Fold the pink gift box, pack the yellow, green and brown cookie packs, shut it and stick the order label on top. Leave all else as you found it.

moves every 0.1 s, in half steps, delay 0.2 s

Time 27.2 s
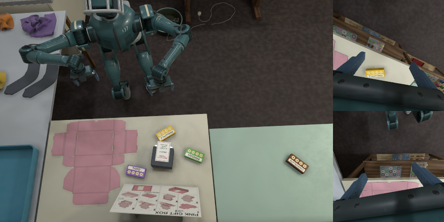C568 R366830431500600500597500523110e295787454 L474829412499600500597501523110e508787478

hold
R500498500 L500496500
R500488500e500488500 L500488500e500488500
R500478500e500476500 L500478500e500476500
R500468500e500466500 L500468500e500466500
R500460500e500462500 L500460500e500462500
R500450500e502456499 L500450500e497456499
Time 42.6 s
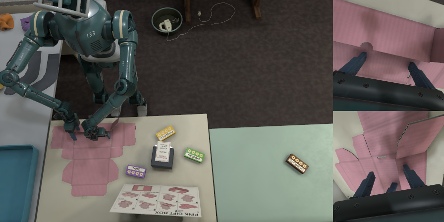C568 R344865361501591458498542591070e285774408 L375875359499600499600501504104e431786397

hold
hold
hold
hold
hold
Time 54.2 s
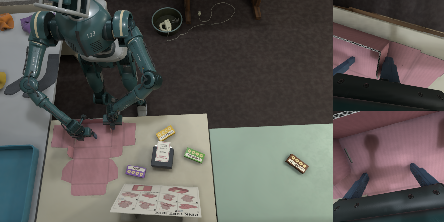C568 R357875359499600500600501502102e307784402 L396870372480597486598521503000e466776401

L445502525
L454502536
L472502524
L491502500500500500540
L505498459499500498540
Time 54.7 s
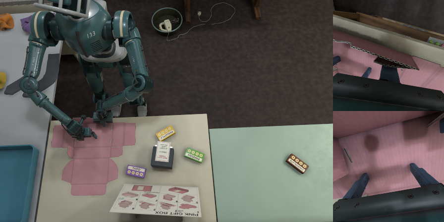C568 R357875359499600500600501502102e307784402 L381870377480597485598521503000e455778398

L513494423497500495540
L523494408496500493540
L535494410494500494540e496492497
L550496420494498494535e507490501
L561498428494498494500e515496503
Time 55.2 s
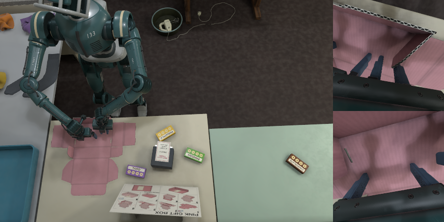C568 R357875359499600500600501502102e307784402 L384869362483597482598517503030e453778397

L565504431495500496500e519502506
L565508431495500496500
L564512429496498493500
L555518434496498493500
L533524460
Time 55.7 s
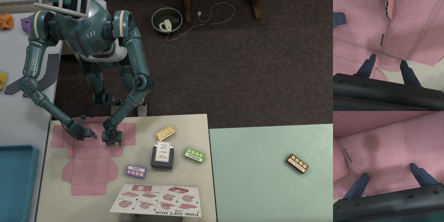C568 R357875359499600500600501502102e307784402 L401868343488597477599513503061e456777398

L509526484
L500524496499500498500
L498520496
L498514496
hold
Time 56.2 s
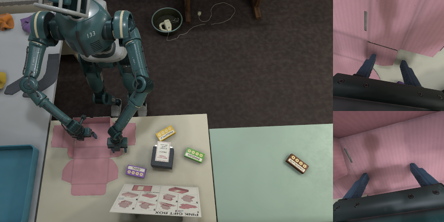C568 R357875359499600500600501502102e307784402 L407874336490596475599511503061e455782399

hold
L486506496
L476504493
L467504493
L470502496
L480498497
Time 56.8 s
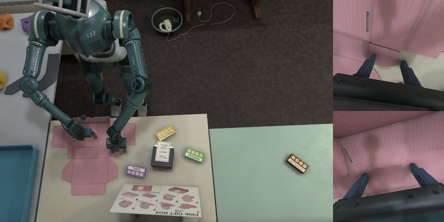C568 R357875359499600500600501502102e307784402 L405874336491596475599510503061e452783398

L483490498e495486496
L483476498
L478464498
L467454498
L458452498502500504484
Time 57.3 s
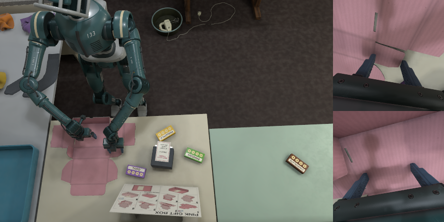C568 R356875359499600500600501501103e307784402 L402871335492597475600509503062e450781397

L451458497
L445472496500502504479
L441492496
L440508494e455506493
L442526493e448514496
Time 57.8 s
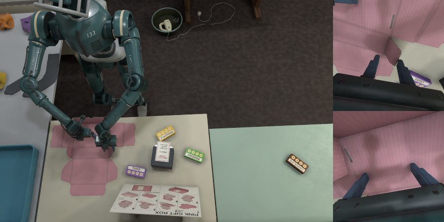C568 R356875359499600500600501501103e307784403 L394857335492597475600509503039e448774396

L446540493
L459554491
L473562492
L480556493
L481532494
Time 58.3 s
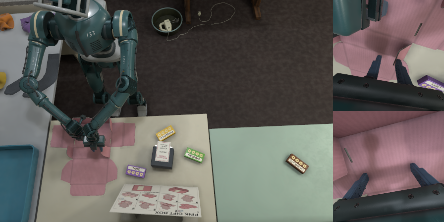C568 R356875359499600499600501501103e307784403 L378859335490596475599511503035e434778395

L491492496
L504452495
L534436495
L561444499e574442494
L584470500
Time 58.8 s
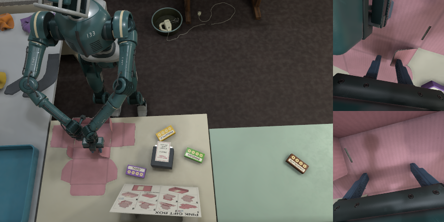C568 R356875359499600500600501501103e307784403 L376862335490596475599511503036e431780395

L591500500
L559526500
L515538494502500499477
L493542488505500493500
L490542482509500488500
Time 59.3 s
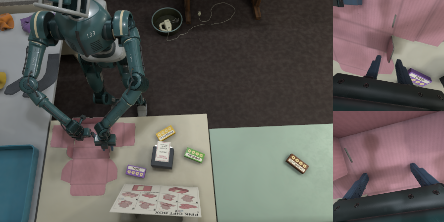C568 R356875359499600500600501501103e307784403 L395855335490596475599511503036e451773396

L490540478510500485500
L491536480508500486500
L493524488505500493500
hold
hold
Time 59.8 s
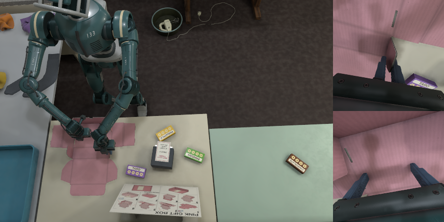C568 R356875359499600500600501501103e307784403 L393866332500598482600501503013e436782396

L500504496500500500487
hold
hold
hold
hold
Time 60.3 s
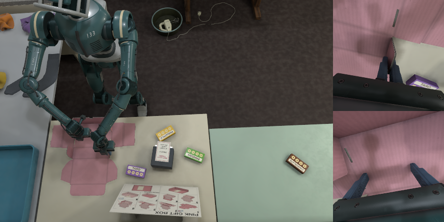C568 R356875359499600500600501501103e307784403 L392867332499598482600501503004e434783396

hold
L507496505510498497500
L508488519517498498500
L506478536523498497500
L502472549528498496500
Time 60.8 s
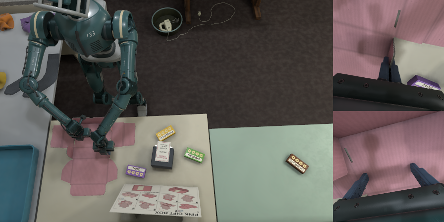C568 R356875359499600500600501502103e307784403 L392867332499598483600502502003e434783396

L498480556531500499500e507482496
L496490559531502499500
L496502559522504499500
L495514557511504499500
L495526553498506496500
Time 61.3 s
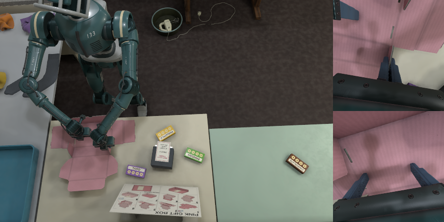C568 R356875360499600501600501504104e306784402 L393863343499600501600501505004e438779395

L495540546486506496500
L497548540480506497500
L498556533479506495500
L499564523477506495500e501506502
L499564514475506495500e494512501
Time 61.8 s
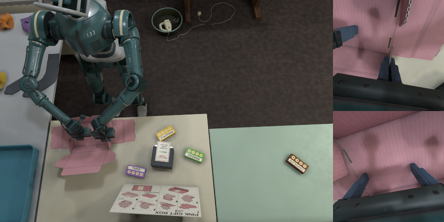C568 R356875360499600500600501504104e307784403 L393863352499599486600501506004e448774396

L501558506487506498500e494518501
hold
L501540493
L500536491505504497500
L501532493
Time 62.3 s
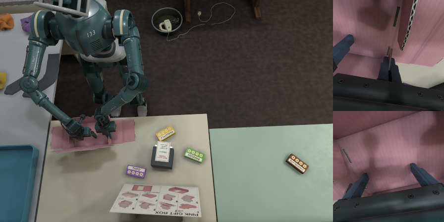C568 R356875359499600499600501504103e307785403 L392867356501594467600501505004e449773396

hold
L502532495502502499500
L502542499491504496500e497530504
L500550504482504496500e502548508
L500548504489502497500
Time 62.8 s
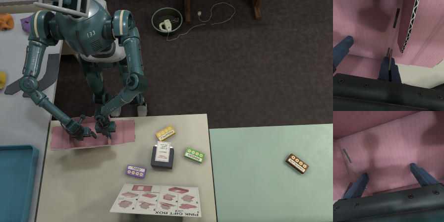C568 R356875359499600500600501503103e307785403 L392868356501594467600501504003e449773396

hold
hold
hold
R490502499501502497460
R488466500501502497460
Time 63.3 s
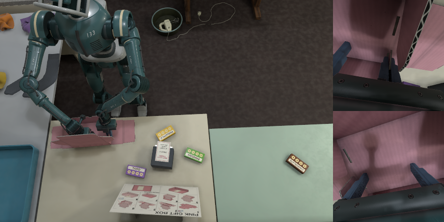C568 R356875359499600500600501503103e307784403 L392871358502589455600500505003e450778397

R487428500497500490460 L504526498506502499500
R480412509496500484460e424440512
R458420507496500484460
R437438502496500484460
R419464498496500484460
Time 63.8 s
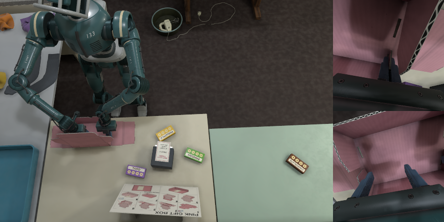C568 R353865360503600499600497502076e295776404 L392872356501589455600501503003e450779397

R410486494496500484460
R405498492497500486460e427504551
R405502492497500486465e436502550
R405506492496500484500e444508551
R405512492496500484500e451516552
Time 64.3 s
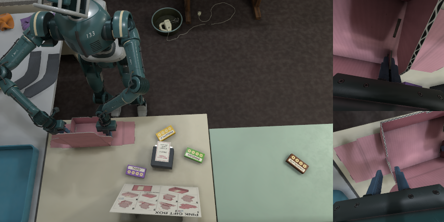C568 R330853361520598494598481503026e272771416 L392872356501589454600501503002e450779397

R405526497497500486500e461520546
R410536499495500487500
R416548500495500487500 L505522504508500502500
R427560503497500486500 L505522504507500508500
R455574502497500486500 L505522504506500511500
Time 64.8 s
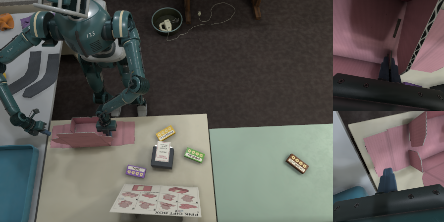C568 R304857360534593490594466504000e259775429 L392872356501589454600501503002e450779397

R488580500495500487500 L505522504506500511500
R523554501498498488500 L503520505
R544516501500500488513
R546476500500500488500 L503520505508500498500
R538448500501500490527e488474502 L503522505510500493500
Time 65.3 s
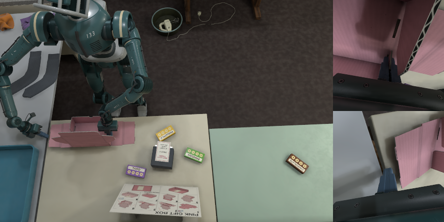C568 R295874361546588488589454505000e261788432 L392872356494588454600508503002e454780398

R549430494502498487500e490468499 L497528506508500489500
R552428490503498485523e495476496 L497534506508502493500
R553438485503498485500 L499536507507504496500
R557450483502498487519 L499536507
R561464483
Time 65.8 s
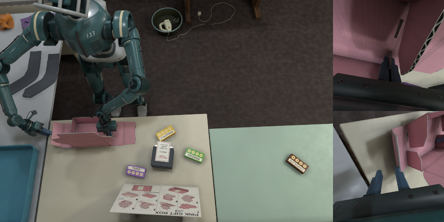C568 R306863361555582488583445505031e259783433 L392872356501589455600501505003e451779397

R562476484501500497513
R559488484501500502500
R556496486499500507500
R550502491497502515500e519478472
R545506496497502524500e521468468
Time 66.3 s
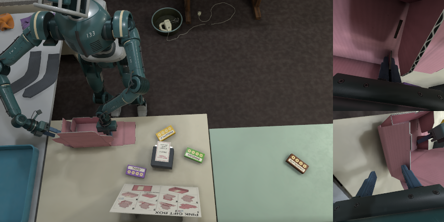C568 R323851358560579490580440505062e262781428 L392872356502589455600500504003e450779397

R540512499497502529500e527468465
R534516500497502529500e531468465
R527522499499500532500
R522526499499500535500
R516532500497500536500
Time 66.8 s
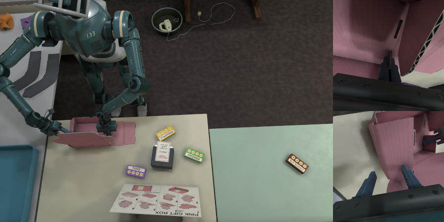C568 R335852357541590486591459505062e268773419 L392872356502589455600500504003e450779397

R510536501499500535497
R510544501497500536500
R513552502495500532493
R510560501494500519500
R505574502494500506494e527532490
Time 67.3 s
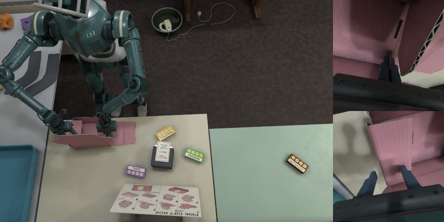C568 R339859357509598481599492506059e282769409 L392872356502590456600500505003e450779397

R501590502495500503500e525542491
R500508491503500501500 L500508491502500499500
R498506492505500502500
hold
L502508504
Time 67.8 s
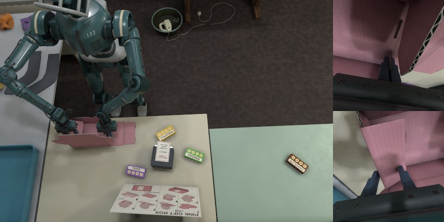C568 R341860357506596474600496507047e285769407 L392872356501590456600501505003e451780397

L502508504502500499500
hold
R496510502503500501460
R496506502503500501460
R498500501501500502460
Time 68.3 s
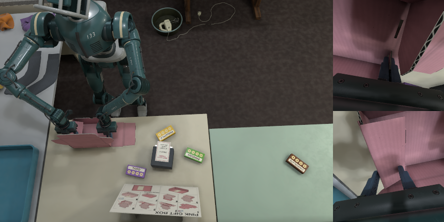C568 R342861355505596473600497506047e285769407 L392872355501590456600501504002e451780397

R501498502501500502460 L503504501512500498500
R503498501501498502461 L502500499527500499500
L502500499524500498500
R503502501 L500504500512502498500
hold
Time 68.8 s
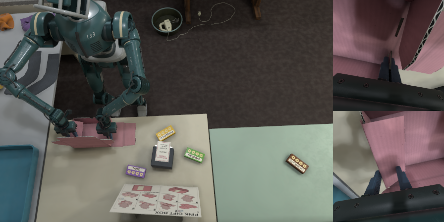C568 R341860356505597474600496505036e285768407 L393871354501593464600501505003e451778397

hold
hold
hold
hold
hold
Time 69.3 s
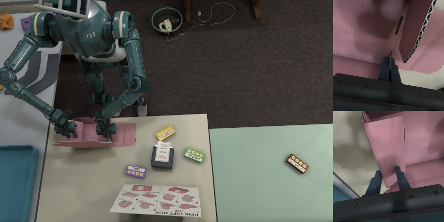C568 R341860356505597474600497505033e285768407 L393871354500595469600501505003e451778397

hold
hold
hold
hold
hold
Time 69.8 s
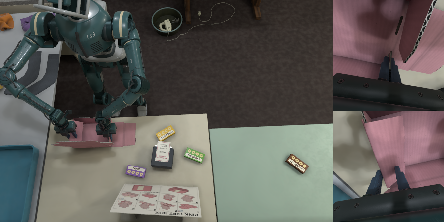C568 R340860356504597474600497505032e285768407 L393871354500595469600501505003e451778397

R507502501500496500500
hold
hold
hold
hold
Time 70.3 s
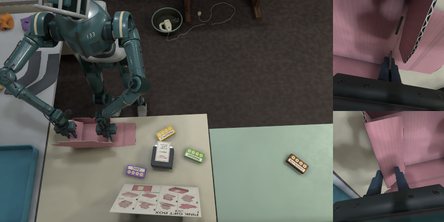C568 R340860355504597474600497504030e285768407 L393871354500595469600501505003e451778397

hold
hold
R501516511506502503530
R499530519511506508526
R498550517508504507500
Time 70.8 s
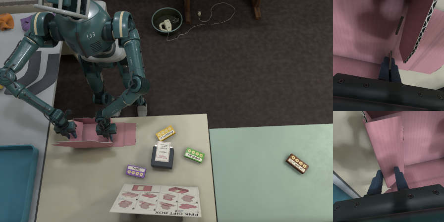C568 R340860355504597474600497504028e285768407 L393871354501595469600501505003e451778397

R499564510499502503508
R496566505495500503500 L499510503497500499500
R487570505496500505486e516530496 L499510503493500499500
R476562506497500506500e507526501 L499510503
R473556505497500506490e503526501 L498508501
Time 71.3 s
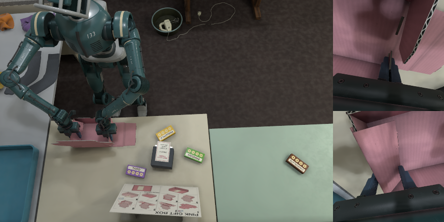C568 R343867357502596474600498501051e288773406 L393871354501594467600501505003e450778397

R468552504497502506490e497524504
R463550504498502508490
R461548503498502508490
R460546501498502508490
R462544502500502509490
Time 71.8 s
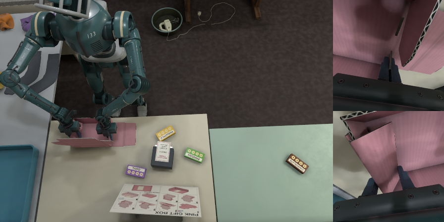C568 R342869357503594466600497502044e286774407 L393871355501594465600501504002e451778397

R467542502504504511490
R467540502506504511490
R470538503505504509490
R470536503505504509490
R471536502505502509490
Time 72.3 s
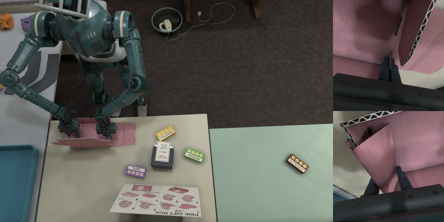C568 R340870357504592461600497502038e285775408 L392871355500594465600501504002e450778397

R471534502505502509490
R474532503507504508490
R474532503507504508490
R476530502504502507490
R479528503504502507490
